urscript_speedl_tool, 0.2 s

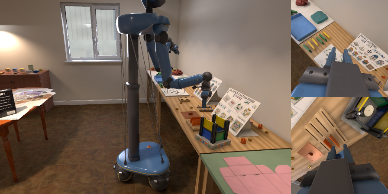R 451 514 1356, 1 100 0, -36 0 -93, 26. L 379 208 2304, 57 65 51, 67 0 -74, 26. Base. Camera 1523, 0 31 95, 100 -1 0

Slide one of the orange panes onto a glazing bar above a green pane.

speedl(in_tool([-0.127, -0.106, 0.169, 0.01, -0.01, -1.18]), a=5) # right
rq_move(184) # right
speedl(in_tool([0.000, 0.000, 0.000, 0.00, 0.00, 0.00]), a=5) # left
rq_move(185) # left
set_base([0.000, 0.000, 0.00])
